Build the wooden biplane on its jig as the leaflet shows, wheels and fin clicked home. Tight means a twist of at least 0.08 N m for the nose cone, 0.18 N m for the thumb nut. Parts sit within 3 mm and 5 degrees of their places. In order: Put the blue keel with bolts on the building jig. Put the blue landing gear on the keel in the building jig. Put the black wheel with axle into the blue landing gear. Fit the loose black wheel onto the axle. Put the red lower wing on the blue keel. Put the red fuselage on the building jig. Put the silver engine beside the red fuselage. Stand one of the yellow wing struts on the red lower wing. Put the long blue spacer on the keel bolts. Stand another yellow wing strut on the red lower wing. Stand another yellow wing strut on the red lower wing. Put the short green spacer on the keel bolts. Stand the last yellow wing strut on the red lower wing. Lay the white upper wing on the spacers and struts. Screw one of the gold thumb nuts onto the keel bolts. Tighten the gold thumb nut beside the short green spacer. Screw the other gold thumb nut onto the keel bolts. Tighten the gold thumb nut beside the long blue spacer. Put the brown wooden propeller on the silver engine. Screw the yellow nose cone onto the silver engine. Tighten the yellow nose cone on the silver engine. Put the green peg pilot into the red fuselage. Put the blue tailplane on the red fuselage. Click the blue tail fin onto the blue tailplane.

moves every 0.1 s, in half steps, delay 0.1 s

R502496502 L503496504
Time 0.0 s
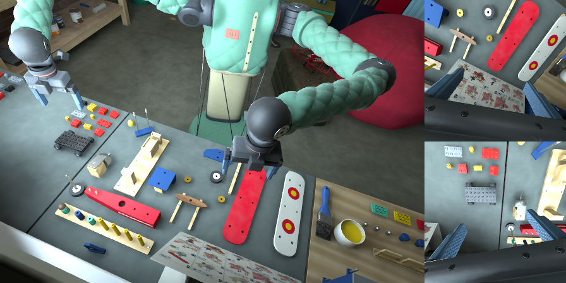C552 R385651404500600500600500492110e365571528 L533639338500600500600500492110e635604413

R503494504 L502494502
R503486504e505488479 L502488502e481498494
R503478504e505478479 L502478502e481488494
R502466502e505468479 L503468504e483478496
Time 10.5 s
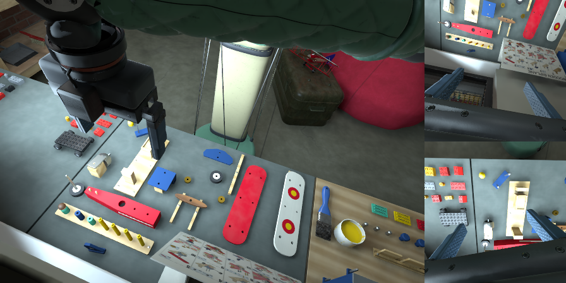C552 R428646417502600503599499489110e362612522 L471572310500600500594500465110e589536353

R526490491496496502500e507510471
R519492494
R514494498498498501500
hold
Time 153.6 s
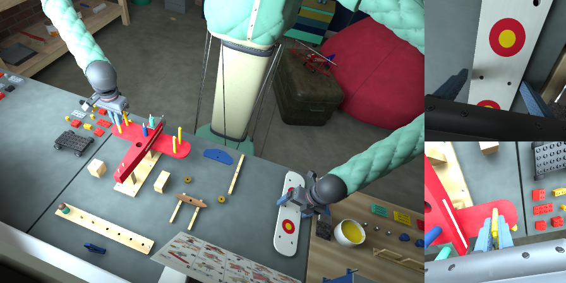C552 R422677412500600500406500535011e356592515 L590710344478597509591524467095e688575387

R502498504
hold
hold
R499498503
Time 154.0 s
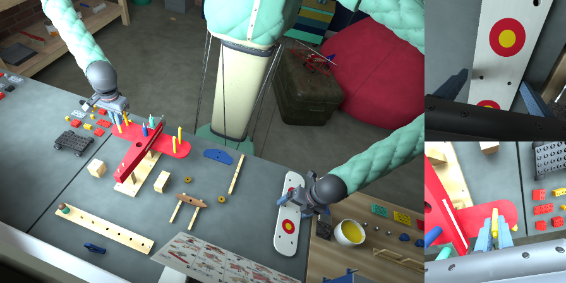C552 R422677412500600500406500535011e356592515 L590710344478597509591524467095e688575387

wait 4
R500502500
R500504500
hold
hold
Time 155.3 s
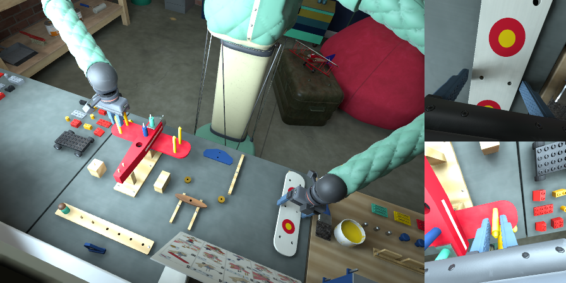C552 R422678411499600501406499534028e356593515 L590710344478597508591524466084e688575387

L501498502500500500490
L501498502500500500490
R499482503e500492489 L499480503500500500490
R499456503 L497450503
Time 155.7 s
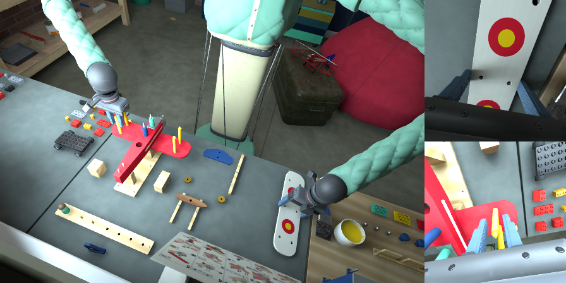C552 R422678412500600500406500535028e356593515 L590710344478597508591524466085e688575387

R497432497 L482424510500494500500
R488420488 L458418523503484497500
R474428465 L436420532504476494500e480480478
R455450441 L420422537506472493500e466480467
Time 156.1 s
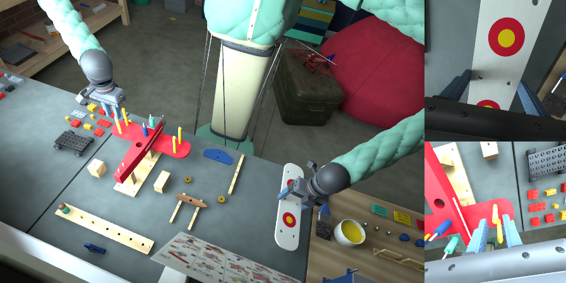C552 R420664409499600500406499535028e354588515 L585696347478597508594523473085e691571389

R446482427 L419426535506470493500e463484466
R441500419 L416422537506470493500e461486465
R452516434 L421426539504472494500e458486464
R462520449 L421422539504472494500e455482461
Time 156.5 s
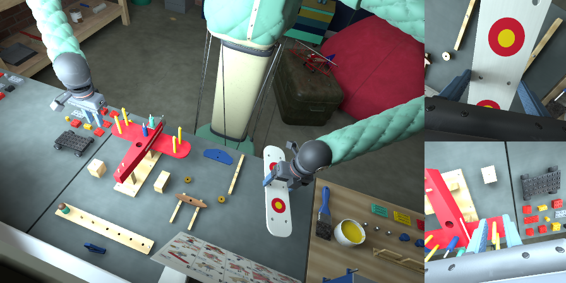C552 R409662394500600501406500535028e355587508 L568681354482598507598518494085e686567384

R478518470 L422422541504470494500e447482458
R491508489 L421420539502470495500e444478457
L419428540502470495500
L412434543504470494500
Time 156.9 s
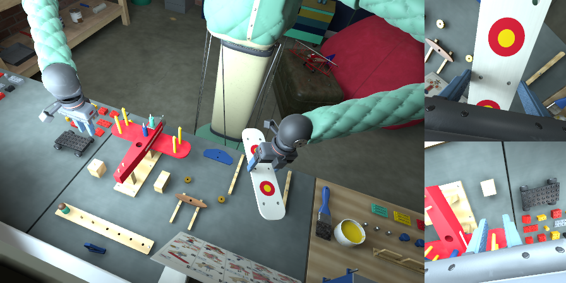C552 R405665388500600501406500535028e356588504 L552666362485599505598514516085e677562377

L408446544505470496500
L402458545502470495500e401490443
L402472545502468495500e393494444
L399482548502470495500e381506447
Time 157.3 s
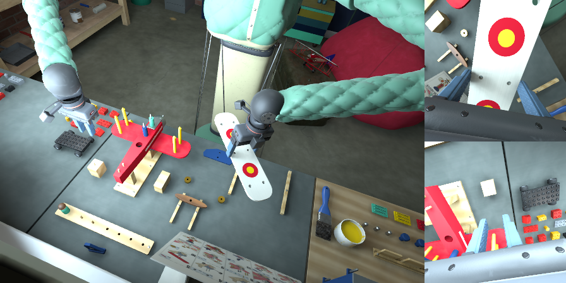C552 R405665388500600500406500535028e356589503 L533656370488599504592510537085e662560367

L397492549502470495500e381514452
L397496549500470496500e374514457
L397498549501470497500e373518464
L399496548501470497500
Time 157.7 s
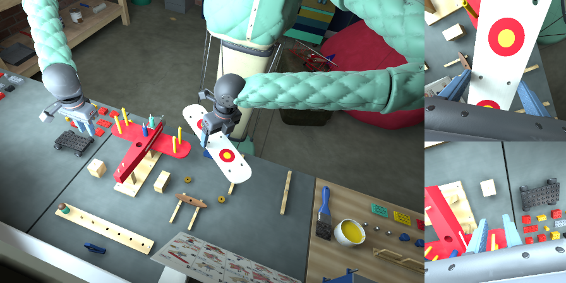C552 R405665388500600500406500535028e356588504 L511655380491600503582506557085e637561357

L401496548500470496500
L397496549500470496500
L400498550500470496500e367520490
L397496549501470497500e369514496
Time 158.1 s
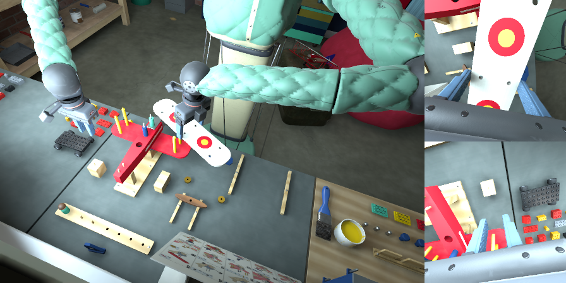C552 R405665388500600500406500535028e356589504 L490655390494600502568502573085e612565353

R503496501 L399496548501470497500
L401498548498470496500
L406500545498472496500
L412502543498472496500
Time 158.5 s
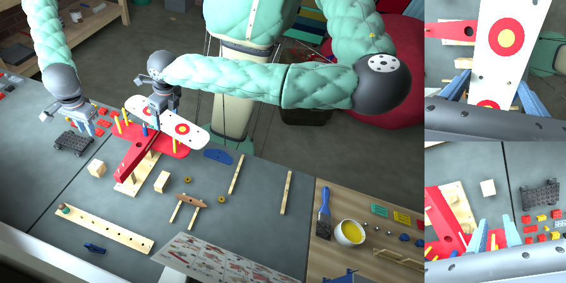C552 R405665388500600500406500535028e356588503 L471655398497600501553500585085e586567353

L425512537499474498500
L437524532499480498500
L459522520500488500500
L482510510498494501500
